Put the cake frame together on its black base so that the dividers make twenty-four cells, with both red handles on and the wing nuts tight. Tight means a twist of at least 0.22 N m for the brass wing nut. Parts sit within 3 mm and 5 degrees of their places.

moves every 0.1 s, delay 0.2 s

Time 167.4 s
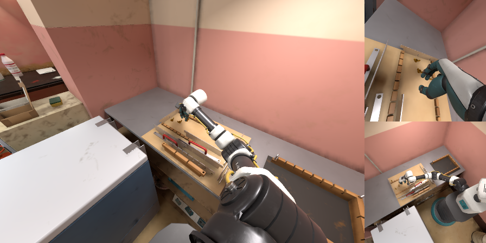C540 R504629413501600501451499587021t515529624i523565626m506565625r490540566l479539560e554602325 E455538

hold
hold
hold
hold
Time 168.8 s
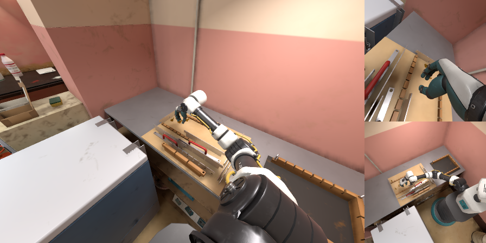C540 R498629407501600501431500572021t515529624i523565626m506565625r490540566l479539560e557601324 E455538

R490498475500480500500
R491498475500480501500
R492499475499480500500
R494498475499480500500
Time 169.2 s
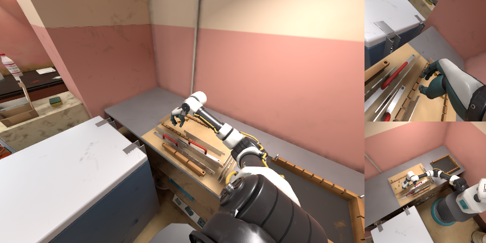C540 R494629397501600502413500550021t515529624i523565626m506565625r490540566l479539560e562598324 E455538

R495498474499480500500
R496498474500480500500
R497498474500480500500
R499498473500480500500
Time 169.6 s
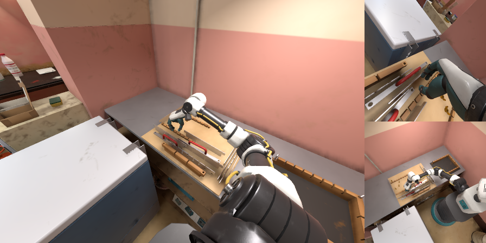C540 R492629387500600501403500523021t515529624i523565626m506565625r490540566l479539560e566595323 E455538

R500498474499481500500
R501499474499480500500
R502499474499480500500
R504498475500480500500
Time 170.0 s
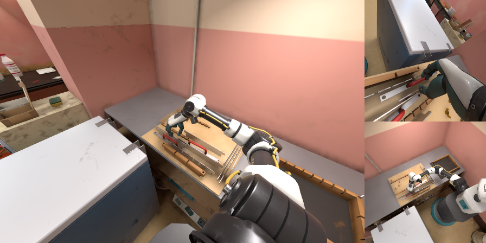C540 R491629377500600501400500495021t515529624i523565626m506565625r490540566l479539560e570591323 E455538

R505498475500480500500
R506498476499480500500
R507499476499480500500
R508499477499480500500
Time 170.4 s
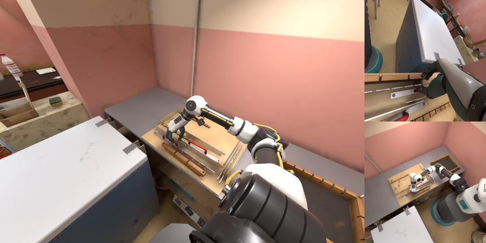C540 R493629367500600501406500467021t515529624i523565626m506565625r490540566l479539560e573586324 E455538

R510498477500480500500
R511498478500480500500
R511500479500481499500
R510504481499481499500
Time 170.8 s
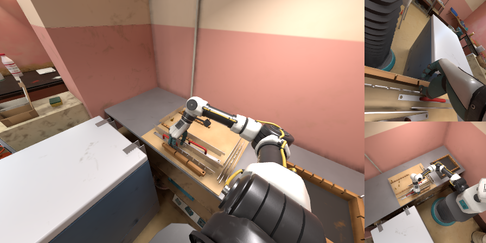C540 R497629357500600501419500441021t515529624i523565626m506565625r490540566l479539560e576582324 E455538

R508516486499486499500
R504525492500493500500
R501520496500498500500
hold
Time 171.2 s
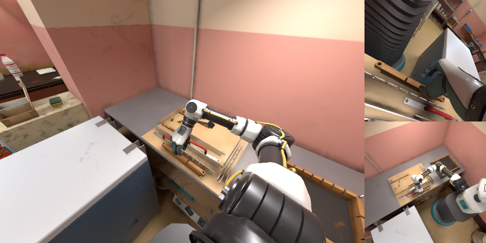C540 R501633351500600500434500425021t515529624i523565626m506565625r490540566l479539560e576582323 E455538

hold
hold
R500498499
hold
hold
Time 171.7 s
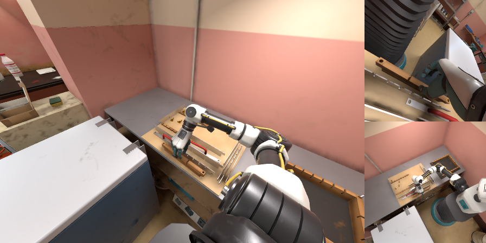C540 R501637351500600500435500424021t515529624i523565626m506565625r490540566l479539560e575587322 E455538

hold
hold
hold
R499499499
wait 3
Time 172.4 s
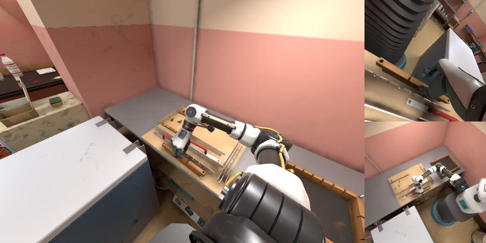C540 R501637351500600500435500424021t515529624i523565626m506565625r490540566l479539560e576586322 E455538

R497503500500499500500
R496507501
R496506500500499500500
hold
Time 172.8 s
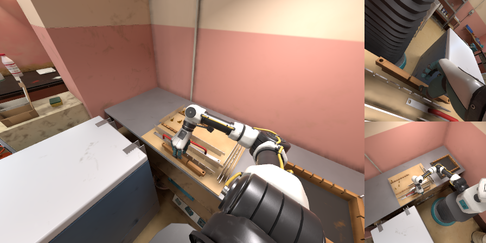C540 R500638351500600500436500424021t515529624i523565626m506565625r490540566l479539560e575588322 E455538

R500504499
R500509499
R500513499
R499512499
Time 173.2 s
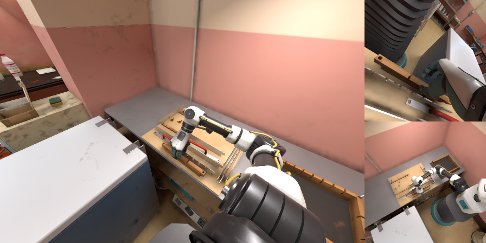C540 R500641351500600500436500423021t515529624i523565626m506565625r490540566l479539560e573592321 E455538

R499507499
hold
hold
Rt500505500i500494500m500495500
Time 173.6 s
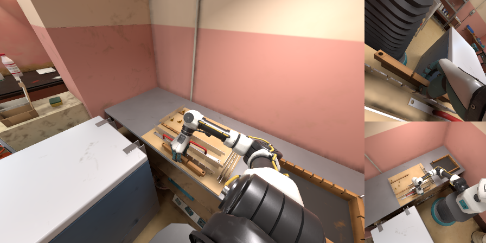C540 R500645351500600500436500423022t515529624i523565626m506565625r490540566l479539560e571597319 E455538

hold
Rt500499500i500494500m500495500
Rt500498500i500499499m500495500
Rt501508498i499496498m500498499r500500499l500500499
Rt502518495i499494497m500496497r500500497l501500497
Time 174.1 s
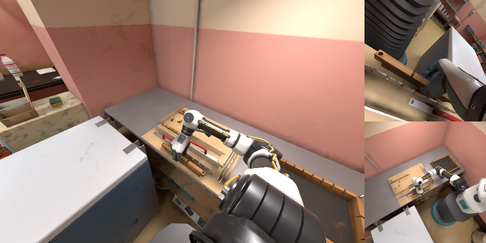C540 R500645351500600500436500423016t515530625i524561626m506561625r490540566l479539560e571597319 E455538

Rt502523492i499491497m499494496
Rt502521493i499490497m499492496r500500497l501501497
Rt502519494r500500497l501501497
Rr500500497
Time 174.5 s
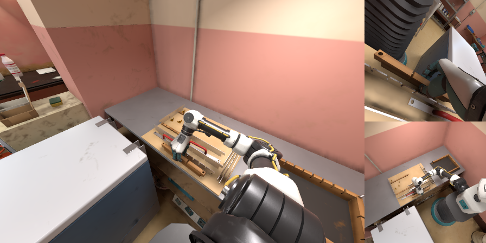C540 R500645351500600500436500423013t515532624i524560625m506561625r490540564l479539557e571597319 E455538

Rr500500497l500500498
hold
R500495499r500501497l500500498
R500490499
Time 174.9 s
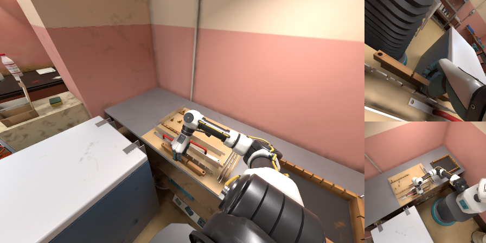C540 R500645351500600500436500423013t515532624i524560625m506560625r490540560l479540554e571597319 E455538

R499483499
R499478499r500501499l500501499
R499471499
R500466499
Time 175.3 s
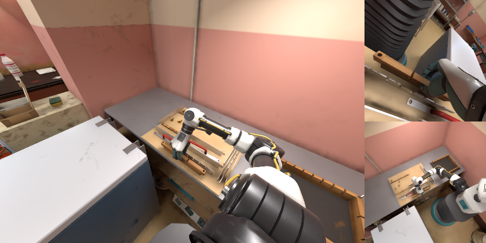C540 R500640351500600500436500423013t515532624i524560625m506561625r490541557l479540552e573592321 E455538

R499462499r499501499l500501499
R499461499
R499469499
R500483499
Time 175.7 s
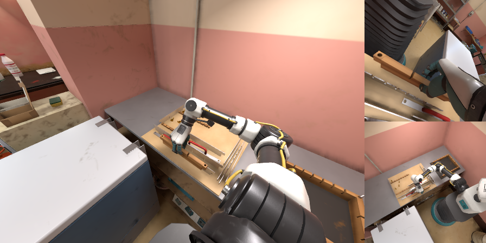C540 R500627351500600500436500423013t515532624i524560625m506561625r490542556l478541551e575583324 E455538

hold
hold
R499499499
hold
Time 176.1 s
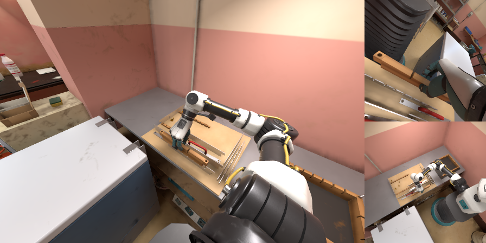C540 R500622351500600500436500423013t515532624i524560625m506561625r490542556l478542551e576576325 E455538

B497502493
B491506480
B484511465
B477516452
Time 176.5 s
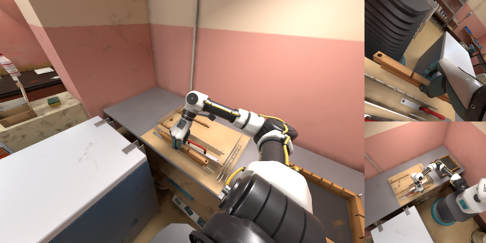C540 R500622351500600500436500423013t515532624i524560625m506561625r490542556l478542551e576577325 E455538

B472519442
B469522433
B467524428
B466526426
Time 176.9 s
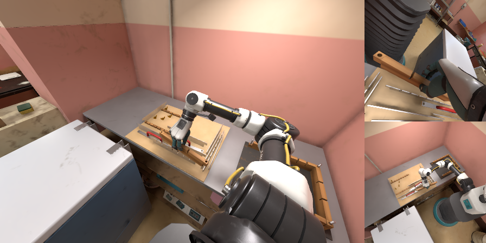C540 R500622350500600500436500423013t515532624i524560625m506561625r490542556l478542551e574575328 E455538

B466525426
B468524429
B472521437
B475518446
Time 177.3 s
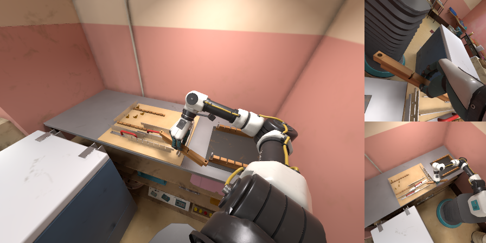C540 R500622351500600500436500423013t515532624i524560625m506561625r490542556l478542551e573577329 E455538

Ri497489496r500501500 B480514456
B486510469
B493505484
hold
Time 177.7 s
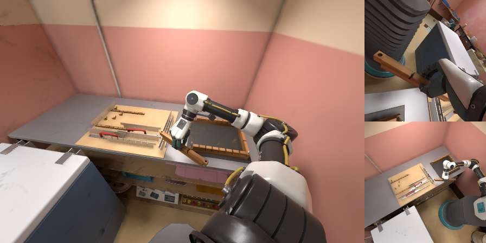C539 R500622352500600500436500423013t515532624i523560625m506560625r490543556l478542551e574577328 E455538

hold
hold
hold
hold
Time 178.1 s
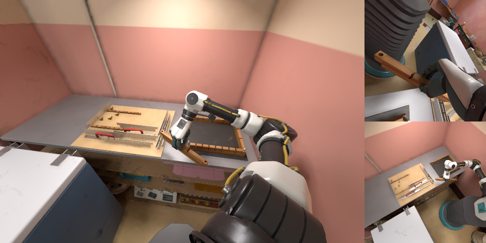C540 R500622351500600500436500423013t515532624i523560625m506560625r490543556l478542551e576577325 E455538

R503497512500508500500
R507497529500516500500
R510498537499519500500
R509498538499519500500
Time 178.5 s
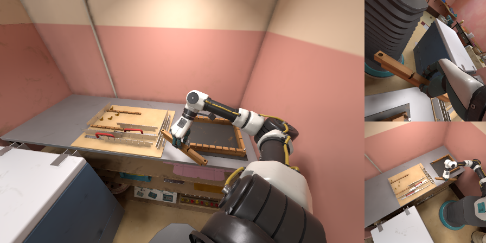C540 R501622355500600500431500428013t515532624i523560625m506560625r490543556l478542551e576576326 E455538

R508498536500520500500
R508497535500520500500
R509497536500520500500
R509498535500519500500
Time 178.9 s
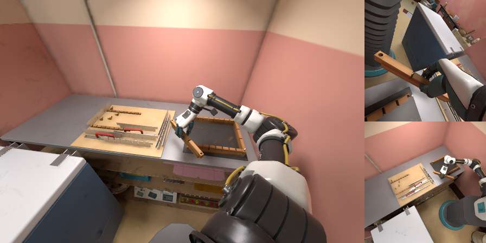C540 R505622370500600498413499450013t515532624i523560625m506560625r490543556l478542551e576576325 E455538

R509498536500519500500
R509498536500519500500
R508498535500519500500
R509498535500520500500
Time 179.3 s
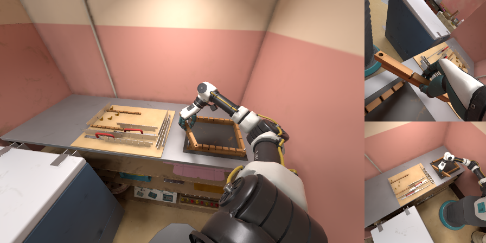C540 R509621385499600497403498476013t515532624i523560625m506560625r490543556l478542551e572580327 E455538

R509497535500520500500
R509499535500519500500
R506507527500515500500
R504514516501510500500
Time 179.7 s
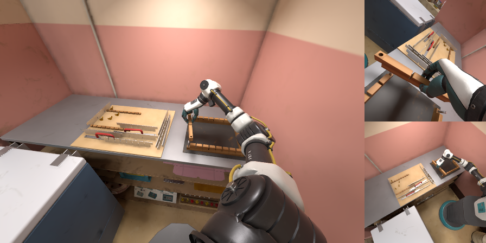C540 R512621401498600497400498503013t515532624i523560625m506560625r490543556l478542551e565585329 E455538

R502511507
hold
hold
hold
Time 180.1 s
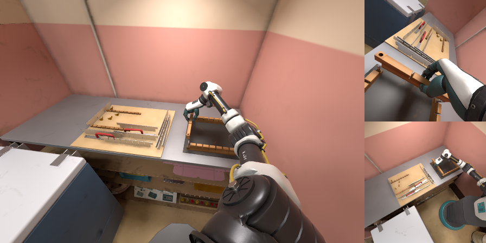C540 R514626407497600497401497516013t515532624i523560625m506560625r490543556l478542551e559588331 E455538

hold
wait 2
R501497498t501519493
hold
hold
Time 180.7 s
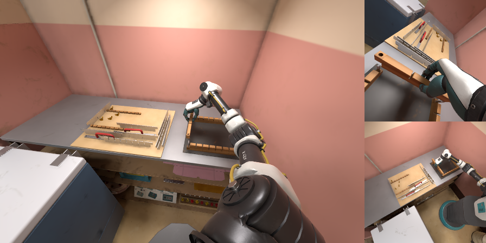C540 R514626407497600498401498515013t515532624i523560625m506560625r490543556l478542551e559588331 E455538

R500497498
hold
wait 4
R501502497
R501506497500501500500
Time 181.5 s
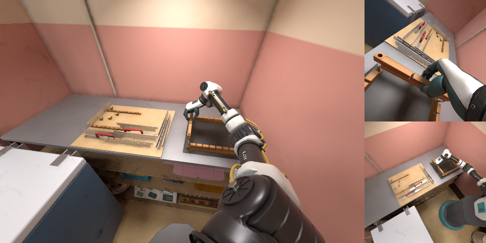C540 R514626407497600498401498515013t514533624i523560625m506561625r490543556l478542551e559588331 E455538

R501509497
R501509498
R501510498
R501508498499501500500
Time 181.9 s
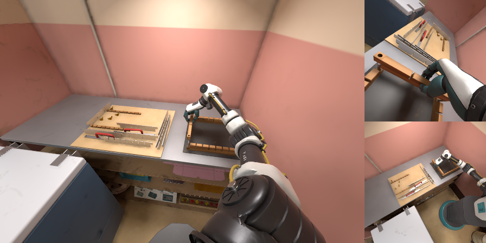C540 R514629407497600498401498516013t514533624i523560625m506561625r490543556l478542551e560589330 E455538

R500504498
R500500498500500500500
hold
hold
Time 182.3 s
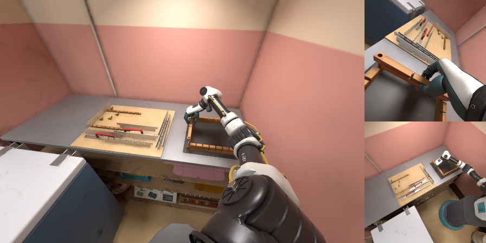C540 R515633407497600497401498517013t514533624i523560625m506561625r490543556l478542551e559590330 E455538

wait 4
R500498499
R499500500
R498500498
R498499496
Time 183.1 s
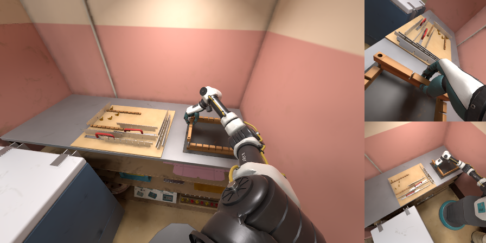C540 R515633407497600497401498517013t514533624i523560625m506561625r490543556l478542551e559590330 E455538

R500498495
R502498496
R503498498
R503499499
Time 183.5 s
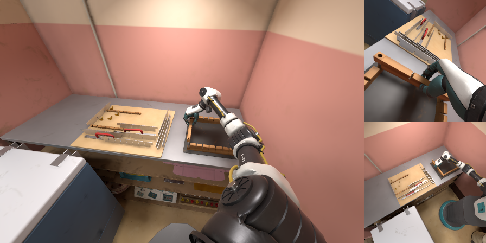C540 R514634407497600497401498517013t514533624i523560625m506561625r490543556l478542551e559591330 E455538

R501499500
R499499500
R499501499
R499501498
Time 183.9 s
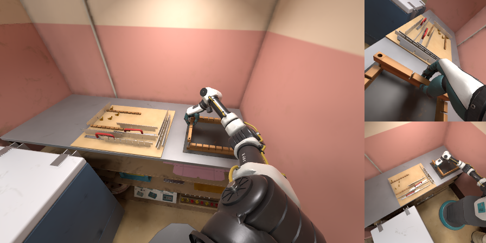C540 R515634407497600497401498517013t514533624i523560625m506561625r490543556l478542551e558590330 E455538

R499500497
Rt503519493m500491496
hold
hold
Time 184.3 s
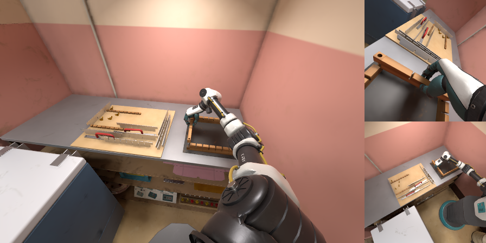C540 R515635407497600497401498517013t514533624i523560625m506561625r490543556l478542551e558591330 E455538

hold
hold
hold
R500500499501500501500
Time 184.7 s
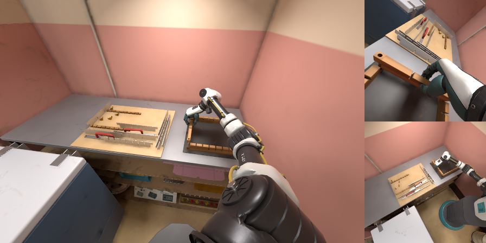C540 R515635407497600497401498517013t514533624i523560625m507561625r490543556l478542551e558591330 E455538

R500502500
R499503499
R498502497
R499501496
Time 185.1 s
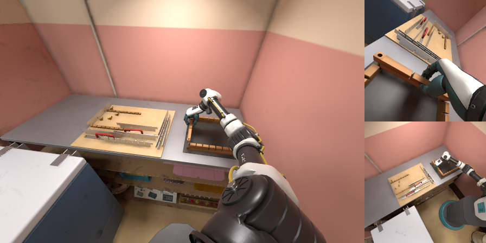C540 R515636408496600497401497517013t515533624i523560625m507561625r490543556l478542551e558591330 E455538

R501500496t503519494i499490497
R502499497
R502499499
R501498500
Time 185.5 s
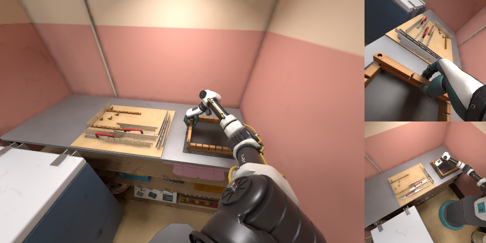C540 R515638407496600497401497517013t515532624i523560625m507560625r490543556l478542551e558592329 E455538

R500499500
R499499500
R497499498
R498500497
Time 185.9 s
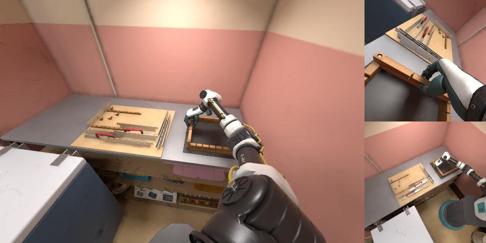C540 R515638408496600498401497517013t515532624i524560626m507560625r490543556l478542551e558592329 E455538

R499501496
R501501496
R502500497
R502499498
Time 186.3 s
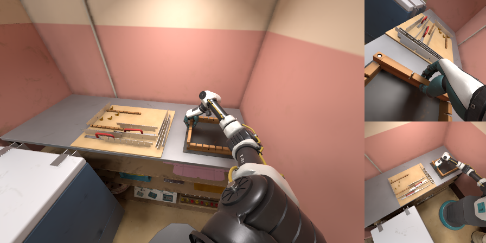C540 R515639407496600498401497517013t515532624i524560626m507560625r490543556l478542551e558592329 E455538

R501498500
R500498500
R498499500
R497499498
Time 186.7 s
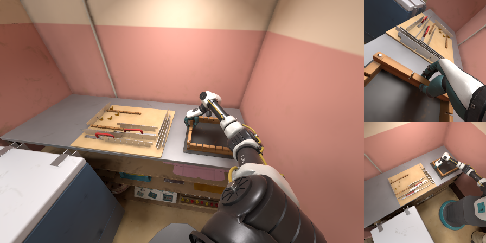C540 R515640407496600497401497517013t515532624i524560626m507560625r490543556l478542551e558592329 E455538

R498499497
R500499497
R501500498
R501500498
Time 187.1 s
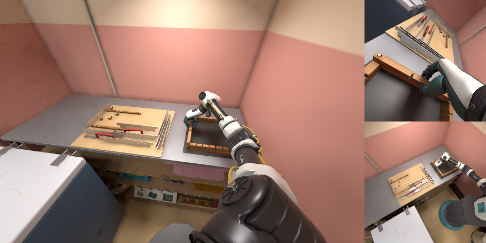C540 R515640407496600497401497517013t515532624i524560626m507560625r490543556l478542551e557593329 E455538

hold
hold
R500497498
hold
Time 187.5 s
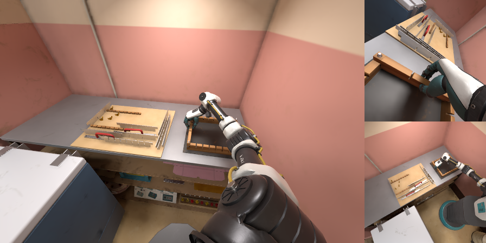C540 R515641407496600498401497517013t515532624i524560626m507560625r490543556l478542551e557593329 E455538

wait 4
R500502499
R499506500499499499500
R499509499
R499508498
R501505497
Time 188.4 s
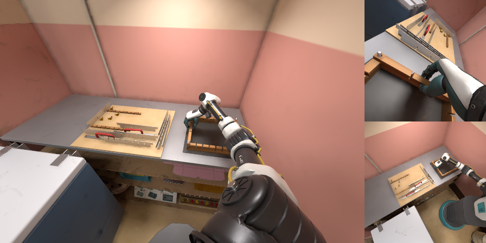C540 R515643408497600497401497516013t515532624i524560626m507560625r490543556l478542551e555594330 E455538

hold
hold
hold
hold
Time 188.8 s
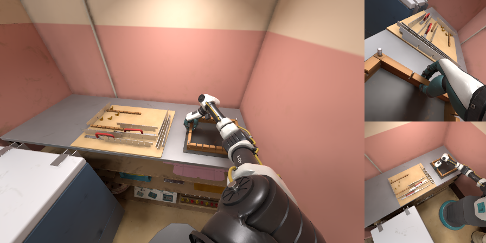C540 R515645407497600497401498516013t515532624i524560626m507560625r490543556l478542551e554595330 E455538

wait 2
R500499498t501510497i499495498m499496498
Rt501500500i500499500m500499500
Rt500498500i500502500m500502500
Rt500496500i500504500m500504500
Rt500495500i500507500m500506500r500499502l500499501
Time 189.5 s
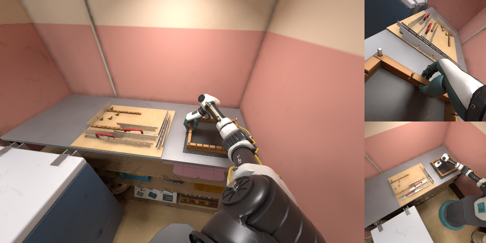C540 R515645408497600497401498516015t515531624i524561626m506561625r490543556l478542551e554595330 E455538

Rt500497500i500506500m500504500r500500504l501497503
Ri500503500r500498505l501498505
Rr500499503
R500494498r500500502l500500502
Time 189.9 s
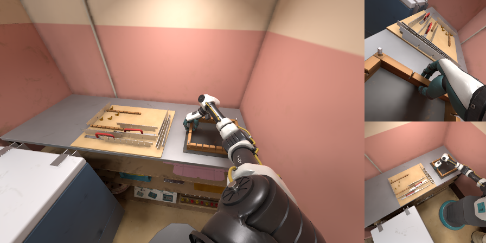C540 R515646407497600496401498516026t515527624i524567626m507567625r490542559l478539553e554595330 E455538

R500489498r500500502l500500502
R500481498i500499499
R500474498r500500502
R500468498r500500502l501500502
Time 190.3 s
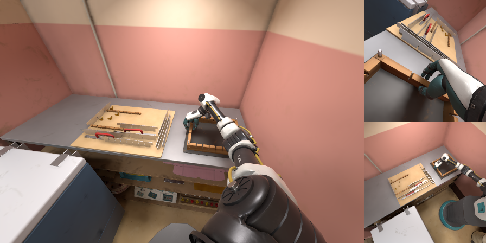C540 R515643407497600496401498516026t515526624i524568626m506567625r490541563l478539557e554594330 E455538

R499462498
R499467498l500500502
R500481498r500499501l500500501
hold
